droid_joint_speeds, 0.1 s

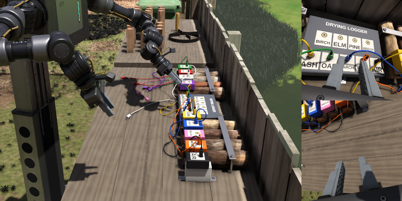R joints 70 78 -69 115 -62 5 -69, 478 -401 1145, 33 41 -85, 33 -89 -30, 27. L joints 53 44 -80 114 -34 -65 -55, 575 224 1020, 74 -3 -68, 10 -98 16, 27. Torso joints 917. Base. Camera 951 -1453 1701, -27 87 -42, 96 30 0

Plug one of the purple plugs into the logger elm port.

[-0.01, 0.00, 0.00, 0.00, 0.01, -0.01, 0.00, 0.76, 0.48, 0.11, -0.40, -0.36, -0.42, 1.17, 0.72, 0.76, 0.004, 0.000, 0.000, 0.00]
